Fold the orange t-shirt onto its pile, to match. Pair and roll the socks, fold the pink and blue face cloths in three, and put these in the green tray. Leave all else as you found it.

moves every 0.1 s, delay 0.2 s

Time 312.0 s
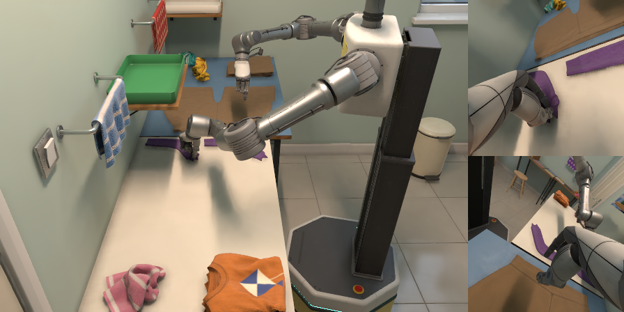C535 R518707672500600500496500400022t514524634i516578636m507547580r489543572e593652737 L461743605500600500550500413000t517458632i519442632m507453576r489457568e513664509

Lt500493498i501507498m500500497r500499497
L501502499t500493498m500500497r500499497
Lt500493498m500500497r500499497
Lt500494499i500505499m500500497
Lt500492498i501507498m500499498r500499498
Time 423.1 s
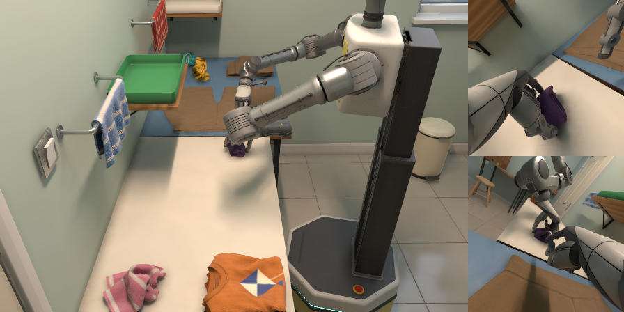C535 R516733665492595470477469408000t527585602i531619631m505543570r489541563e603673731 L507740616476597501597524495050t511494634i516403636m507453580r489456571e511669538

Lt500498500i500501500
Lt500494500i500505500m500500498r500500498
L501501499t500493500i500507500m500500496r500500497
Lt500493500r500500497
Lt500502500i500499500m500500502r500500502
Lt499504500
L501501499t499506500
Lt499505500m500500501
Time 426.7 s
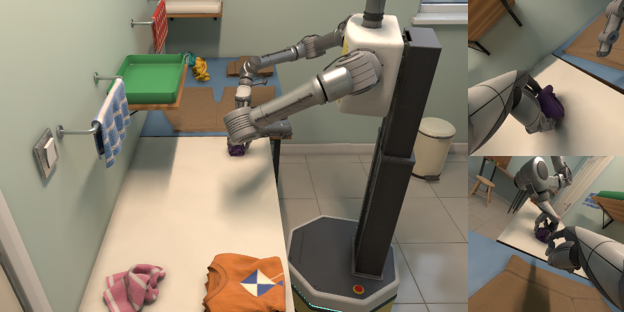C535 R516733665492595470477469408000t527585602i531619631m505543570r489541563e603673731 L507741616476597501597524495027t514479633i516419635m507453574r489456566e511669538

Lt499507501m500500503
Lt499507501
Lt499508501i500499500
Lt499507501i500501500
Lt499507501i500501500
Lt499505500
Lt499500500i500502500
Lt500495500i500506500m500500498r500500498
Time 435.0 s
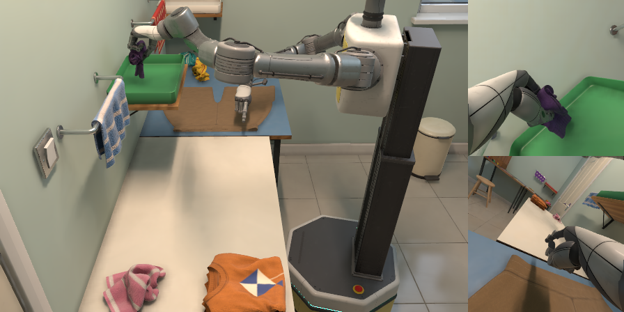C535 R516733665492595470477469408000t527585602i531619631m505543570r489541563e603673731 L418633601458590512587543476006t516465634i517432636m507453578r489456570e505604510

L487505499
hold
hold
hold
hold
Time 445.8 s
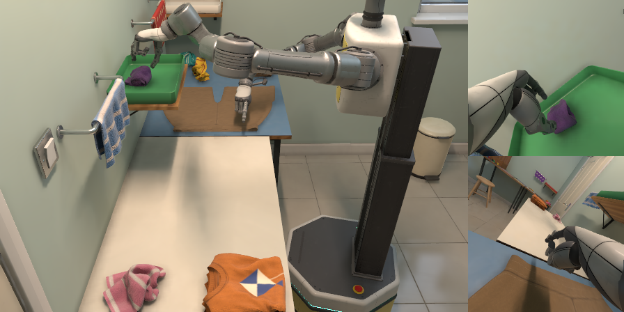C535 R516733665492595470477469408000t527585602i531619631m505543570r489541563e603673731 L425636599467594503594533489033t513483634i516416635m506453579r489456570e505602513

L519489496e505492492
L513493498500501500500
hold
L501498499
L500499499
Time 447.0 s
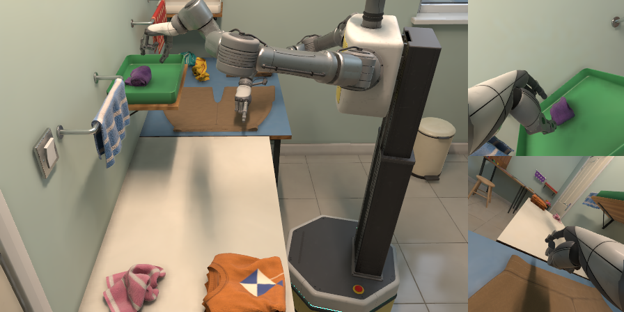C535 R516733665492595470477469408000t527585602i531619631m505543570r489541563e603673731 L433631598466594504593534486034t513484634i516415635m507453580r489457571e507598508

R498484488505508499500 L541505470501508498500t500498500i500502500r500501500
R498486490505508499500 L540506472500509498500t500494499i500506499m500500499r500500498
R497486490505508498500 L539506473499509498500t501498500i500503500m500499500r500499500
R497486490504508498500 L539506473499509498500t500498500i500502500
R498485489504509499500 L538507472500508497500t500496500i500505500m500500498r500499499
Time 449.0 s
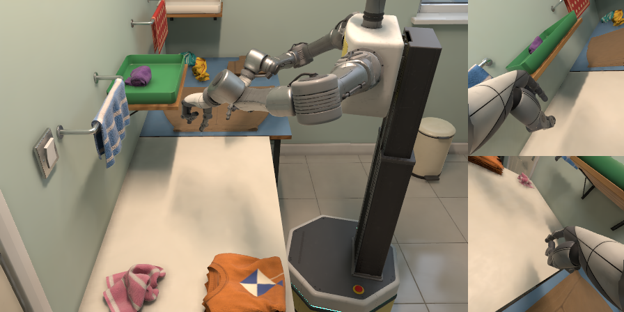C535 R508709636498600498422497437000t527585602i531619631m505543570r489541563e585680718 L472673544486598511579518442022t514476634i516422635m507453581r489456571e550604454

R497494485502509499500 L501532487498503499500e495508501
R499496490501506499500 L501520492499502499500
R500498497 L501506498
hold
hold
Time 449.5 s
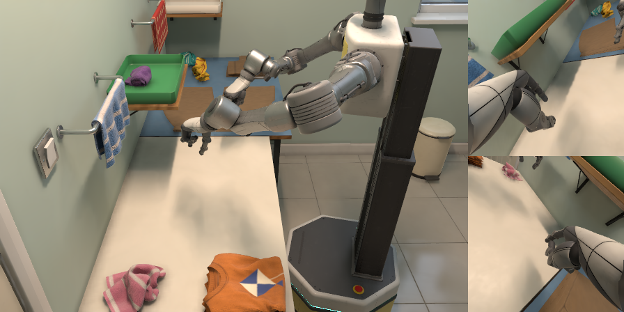C535 R506707628500600500413500450000t527585602i531619631m505543570r489541563e577683710 L472689536489599509576514436022t514476634i516422635m507453581r489456571e549608454

hold
hold
R501500501 L500499501
R502500502 L501499502
hold
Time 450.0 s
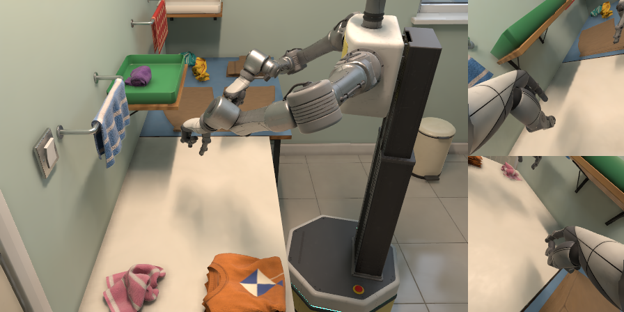C535 R506707628500600500413500450000t527585602i531619631m505543570r489541563e577683709 L472689536490599509576514436022t514476634i516422635m507453581r489456571e549608454

L502499502
hold
hold
Rt499498503i499499500
Rt496486515i495498501m501500501
Rt489451533i491496502m501501504r500501503
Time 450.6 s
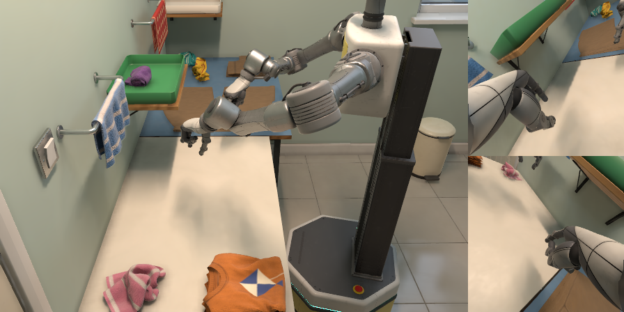C535 R507707628500600500413500450000t527585602i531619631m505543570r489541563e577683710 L472689537490599509576514436022t514476634i516422635m507453581r489456571e549608454

Rt484422531i490495503m501503507r500501505
Rt487429517i492495502r500501505
Rt492449499i494497501m500502505r500502505
Rt497475495m500501504
Rm500501503
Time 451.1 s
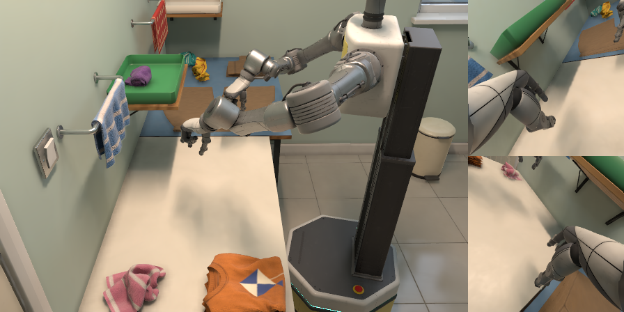C535 R507707628500600500413500450056t511507637i519613634m506546577r489542568e577683710 L472689537490599509576514436022t514476634i516422635m507453581r489456571e549608454

hold
B501503502
B503512508
B505524516
B507537524
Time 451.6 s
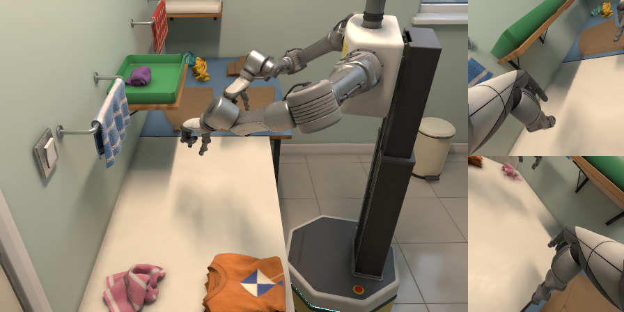C535 R506707627500600500414500450074t509490633i516613634m506547580r489543571e577683709 L472689536490599509576514437022t514476634i516422635m507453581r489456571e549608454

B509548530
B511556536
B511560539
B511561540
B511560539
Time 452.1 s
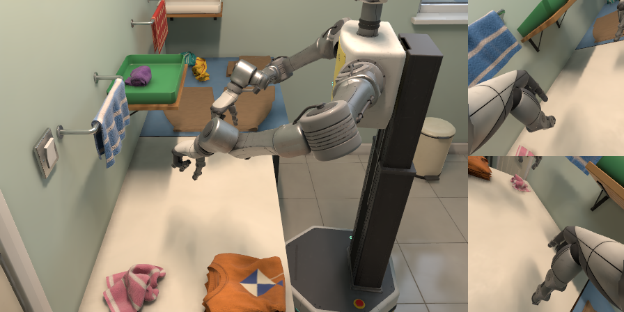C535 R493707592500600500419500441074t509490633i516613634m506547580r489543571e557683685 L468689497489599508582514445022t514476634i516422635m507453581r489456571e553608428

B510555536
B509547531
R501499503500500500500 L501498503 B507537524
B505525517
B502512508
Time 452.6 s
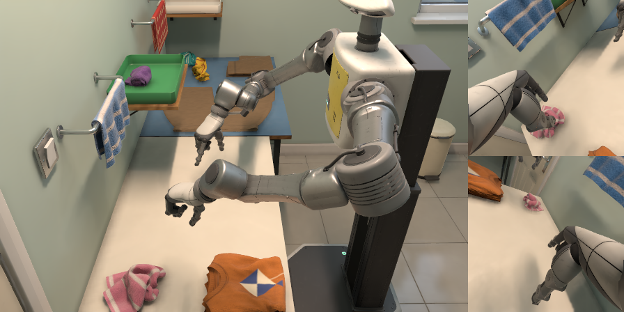C535 R482707547500600501428501431074t509490633i516613634m506547580r489543571e533683646 L470690450488599507589514456022t514476634i516422635m507453581r489456571e563608391

hold
hold
hold
hold
hold
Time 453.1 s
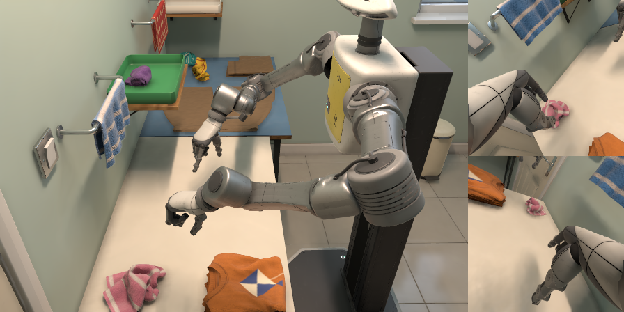C535 R481707541500600500429500429074t509490633i516613634m506547580r489543571e529683638 L471689444488599506590514458022t514476634i516422635m507453581r489456571e566608383

hold
hold
hold
L485509504498506501500t500499500i500501500
L469521505495512501500t500496500i500503500m500500499r500500499
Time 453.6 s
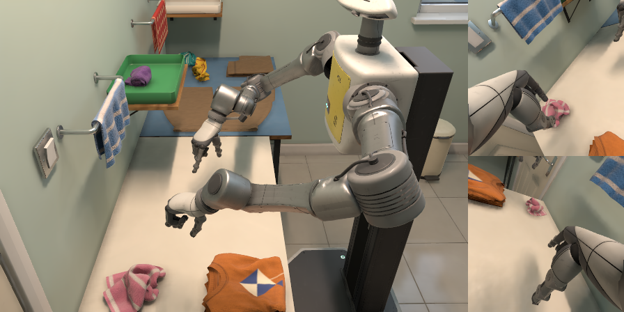C535 R481707540500600501429501429074t509490633i516613634m506547580r489543571e528683637 L471689443488599507590514458022t514476634i516422635m507453581r489456571e567608383

L461526506494514501500t500499500i500500501r500501500
L461525507494514501500t500498500i500503500
L463524507494514501500t500497500
L464524507494514502500t501494499i501506499m500500497r500499497e446488533
L466523508495513502500t500498500i500503500m500500501r500499500
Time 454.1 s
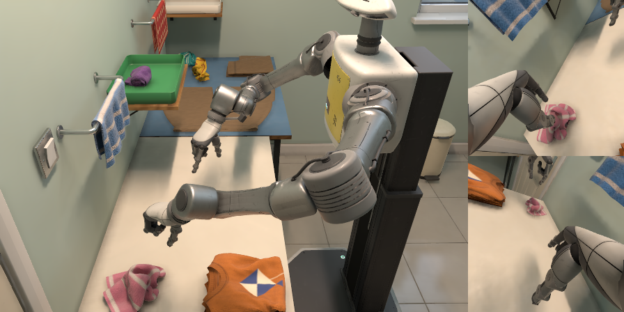C535 R481707540500600501429501429074t509490633i516613634m506547580r489543571e528683637 L454701445488599501578511439019t515473634i516424635m507453579r489457571e549612388

L467521506495512502500t500498500i500502500m500500501
L469519503495511502500t500496499i500505499m500500499r500500499e443482560
L472520502495511502500t500501500i500499500m500500501r500500501e456504548
L476525502495511501500t500498500i500503500m500499500r500501500e466524536
L477527502496511501500t499502501i499499501m500500502r500500501e472533531
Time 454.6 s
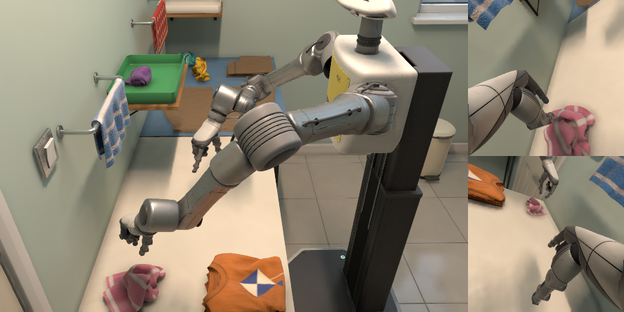C535 R481707540500600501429501429074t509490633i516613634m506547580r489543571e528683637 L435713448484599497562507422010t516468633i517430635m507453578r489456570e520602413

L476526503497511501500e477542526
L476526504497512501500t500495499i500505499m500500499r500500499e481549524
L476527504496512501500t500499500i500502500m500500501r500500501e485557523
L476526504496511501500t500496499i500504499m499500500r500501500e489564525
L483519502498508501500t500495499i501505499m500500497r500500497e496554521
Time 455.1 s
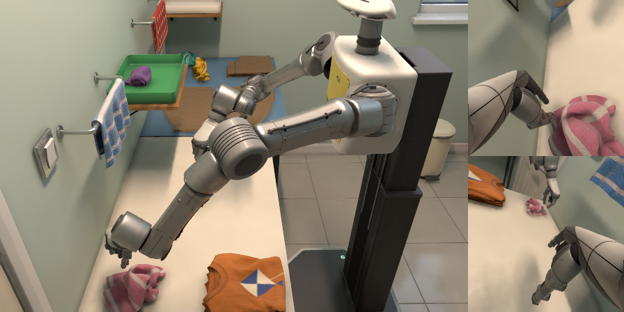C535 R481707540500600501429501429074t509490633i516613634m506547580r489543571e528683637 L421727449482598494543502410008t516467634i517431635m507453579r489456570e506618429

Lt500501500i500499500m500499500r500500501e499530511
Lm500500501r500500501
L502497501t499504501r500500502
L502499501499500501500
hold
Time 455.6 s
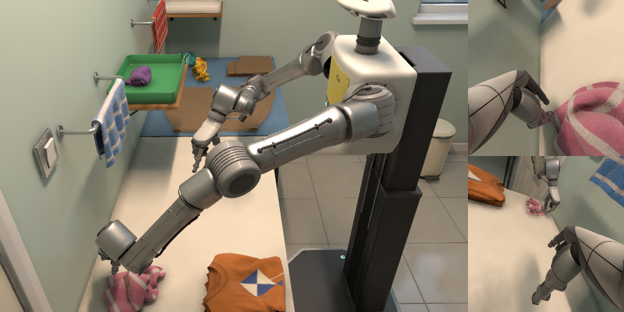C535 R481707540500600501429500429074t509490633i516613634m506547580r489543571e528683637 L415734450481598493534500406008t516467634i517432635m507453580r489457571e504637435

L501500500
R501499500 L500504500
L499510500e504530506
L498513500e505539509
L499512499e506538510
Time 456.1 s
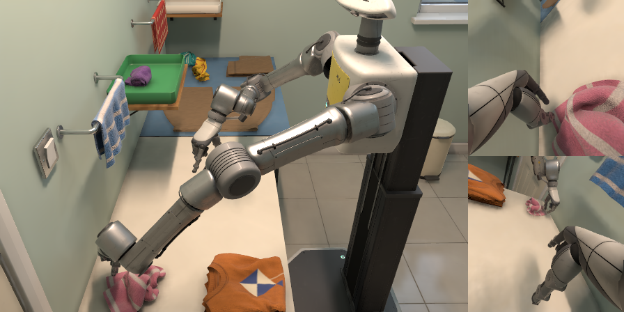C535 R481707540500600500429500429074t509490633i516613634m506547580r489543571e528683637 L415735450481598492534500406010t515468634i517431635m507453580r489457571e504638436

L500506501500500501500
hold
hold
hold
hold
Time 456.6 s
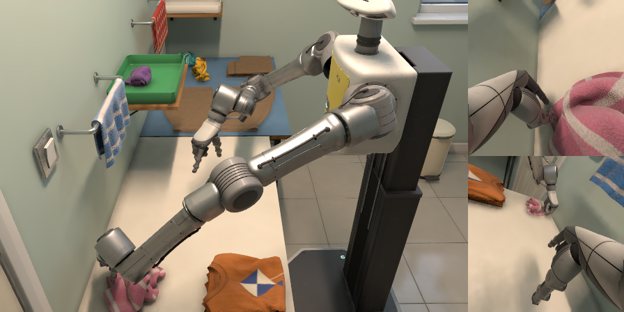C535 R481707540500600501429501429074t509490633i516613634m506547580r489543571e528683637 L413740450480598492534500406010t515468634i517431635m507453580r489457571e505650438

hold
L504502501
L505509501
L505511502
L505507501
L505503502
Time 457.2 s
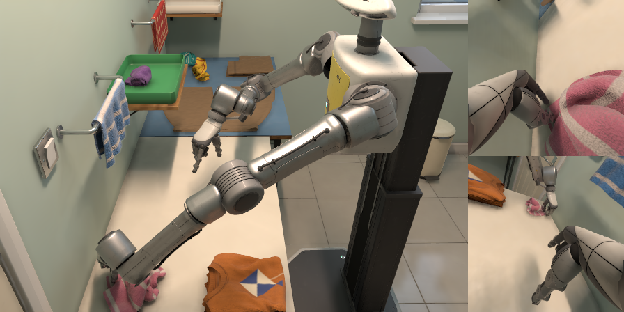C535 R481707540500600501429501429074t509490633i516613634m506547580r489543571e528683637 L414743450480598492534500406010t516468634i517431635m507453580r489457571e506653439

hold
hold
L505502501i499498500
Lt501497500i500502500
Lt500496499
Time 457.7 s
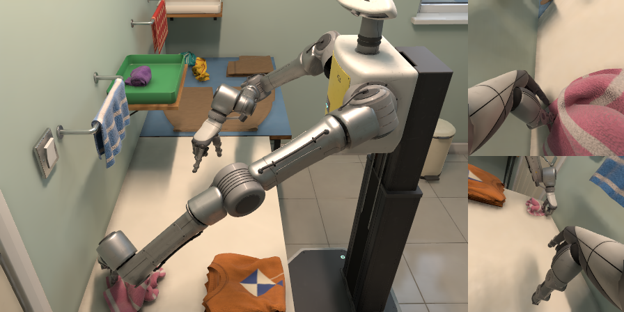C535 R481707540500600500429500429074t509490633i516613634m506547580r489543571e528683637 L413743450480598492534499406010t515468634i517432635m507453580r489457571e507656441

L505501501t501490498i501508498m500500498r500499498
Lt501484496i502514496m500500496r500500497
Lt501484495i502514495r500500497
Lt501488496i502510497m500500497r500500497
Lt500490497m500500497r500500497
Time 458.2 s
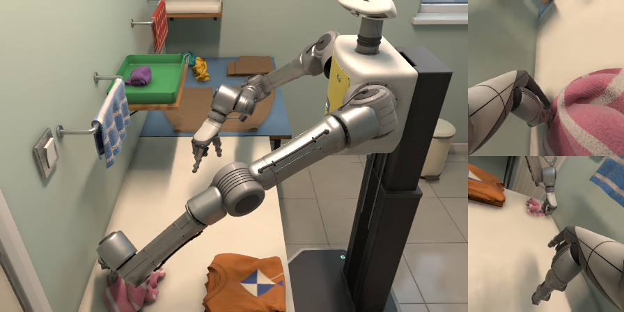C535 R481707540500600500429500429074t509490633i516613634m506547580r489543571e528683637 L413743450480598492534499406000t517459632i518441633m507453577r489456569e506655440

Lt500490497m500500497r500500497
L505501501t500490497i501508497m500500497r500500497
Lt500489497i501509497m500500497r500499497
Lt500489497m500500497r500499497
Lt500489496m500500497r500499497
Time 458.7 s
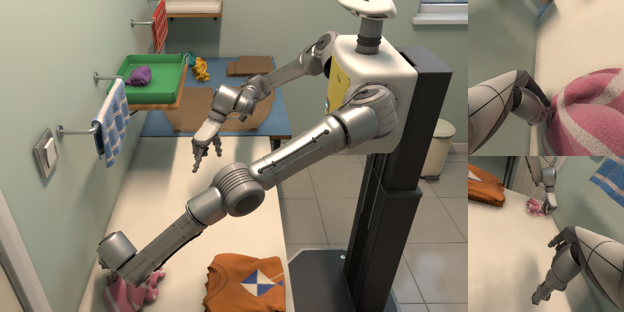C535 R481707540500600500429500429074t509490633i516613634m506547580r489543571e528683637 L413743450480598492534500406000t517457632i518442633m507453573r489456564e507656440

L504502502t501489496i502509497m500499497r500499498
Lt500490496
Lt500490497i501509497m500499498r500498499
L505501501t500490496
Lt500490496
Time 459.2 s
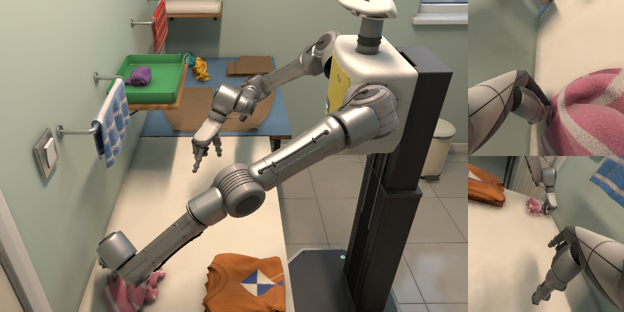C535 R481707540500600500429500429074t509490633i516613634m506547580r489543571e528683637 L413743450480598492534500406000t518455632i519444633m507452568r489455561e507657441

Lt501489496i502510496
Lt501489496
Lt501489496
Lt501489496
Lt500489496
Rt500502500i500499500 Lt500489496
R501499501t501505501i500496501 L506496502t500489496
R501499503i500495501 L508486507t500489496e498472483
R502499504t501507501i500493501 L509476511500500499500t500489496e499466480
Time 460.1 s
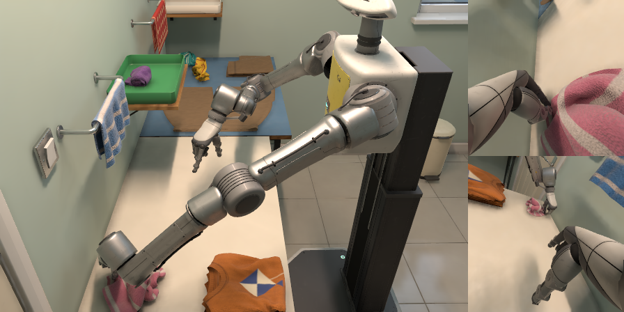C535 R481707540500600500429500429073t509490633i516612634m506547580r489543571e528683637 L413743450480598492534500406000t518455632i519444633m507452567r489453560e507656440

R503499505t501505500i500493500 L508470513t500491497i501509497e501469483
R503499505499500501500t501504500i500495500 L510470512501498500500t500489496i501511496e503471482
R503499505498500502500t501503500i500495500 L511472511502496500500t499504502i499496502m500501513r500504511e506473482
Rt501505500i500496500 L508481507t500501502i500499502e504486490
Ri500495501m500500499 Lt500499501i500501501r500502509
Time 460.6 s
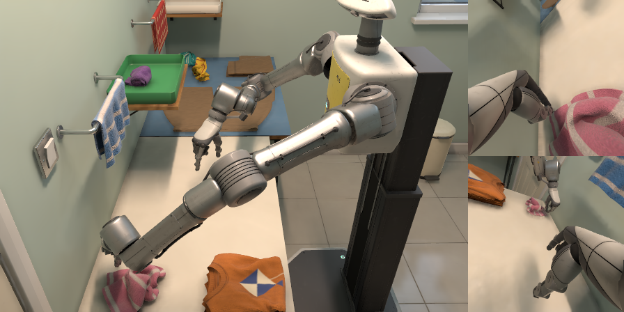C535 R481706542500600500429500429059t510499634i516602635m506547580r489543571e530683639 L417733455480598492535499406000t518455633i518444634m507452567r489453560e507638429

Rt500500499i500499500m501500500 Li500504500
Rt500499500m501500500 L501499501500500500500t501493497i501508497m500500499r500499500
Rt500501500m500500501 Lt501486495i502514494m500500496r500500497 B500506500
Rm499500500 Lt501490497i502509496 B501519500
Rt500501500 Lt500496499i500504499m500500497r500500497 B503534499
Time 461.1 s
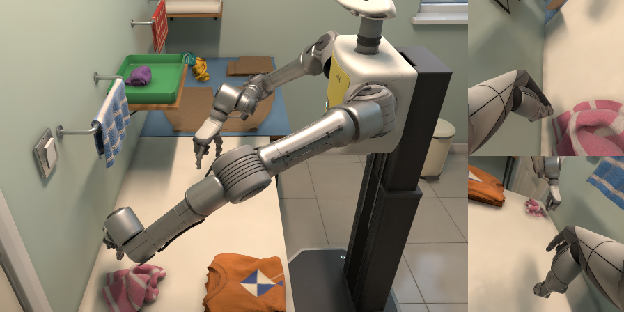C535 R481707543499600499429498429054t511502633i516598636m507547580r489543571e531683640 L418729456481598493538501407000t517456634i518443636m507453580r489456571e508633426

Li501503499m500500497r500500497 B504546499
Lm500500497r500500497 B504555499
Lr500499498 B504559499
Lt501497499 B504557499
B503550500
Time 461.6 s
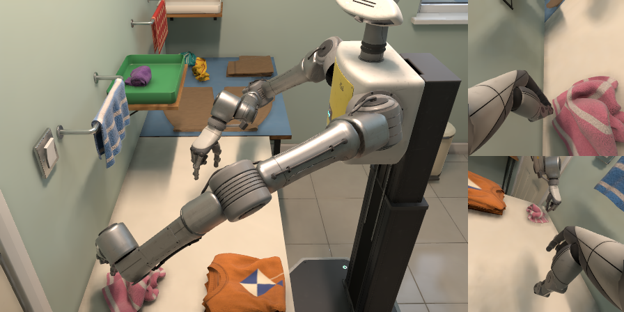C535 R480707524499600499429498430053t511504634i516598635m506547580r489543571e530683621 L417728438481598493538500407000t518455634i518443636m507453574r489456566e507633407

B502540500
B502527500
B501512500
hold
hold
